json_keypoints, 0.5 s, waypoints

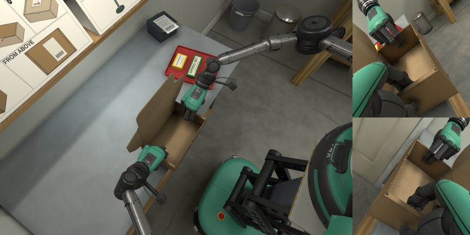R 478 -52 49, -1 11 -99, 0 99 11, 20, tips 15 30 124, 23 66 125, 6 65 125, -10 40 66, -22 39 59. L 482 178 47, 2 -19 -98, -3 98 -19, 5, tips 16 -41 123, 24 -60 125, 6 -61 124, -10 -42 56, -22 -42 51. Base. Camera 355 321 814, 20 -38 -90, -83 -55 5
{"right": {"points": [479.4, -65.4, 168.5, 477.9, -72.1, 47.0, 478.0, -32.0, 51.5], "thumb": [15.1, 30.1, 124.0], "index": [23.5, 65.9, 124.8], "middle": [6.4, 65.2, 124.8], "ring": [-9.9, 40.0, 66.0], "little": [-21.6, 39.0, 59.2]}, "left": {"points": [478.9, 200.9, 164.4, 481.2, 189.8, 44.3, 482.0, 165.5, 49.1], "thumb": [15.5, -40.5, 123.4], "index": [24.0, -59.9, 125.0], "middle": [6.2, -60.6, 124.4], "ring": [-10.0, -42.3, 56.3], "little": [-22.1, -41.9, 50.5]}, "base": [0.0, 0.0, 0.000]}

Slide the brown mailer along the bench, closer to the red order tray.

{"right": {"points": [478.7, -65.8, 165.8, 477.9, -69.0, 44.7, 478.0, -35.5, 48.5], "thumb": [15.4, 28.9, 124.5], "index": [23.5, 57.8, 125.4], "middle": [6.5, 56.4, 125.2], "ring": [-9.9, 40.1, 65.6], "little": [-21.4, 39.0, 59.2]}, "left": {"points": [479.3, 201.0, 164.6, 481.7, 187.6, 45.0, 482.4, 168.0, 48.9], "thumb": [17.4, -57.8, 116.1], "index": [21.9, -52.1, 121.3], "middle": [5.8, -53.1, 121.1], "ring": [-10.1, -41.5, 56.7], "little": [-21.7, -42.0, 50.4]}, "base": [-0.2, 0.2, 0.000]}
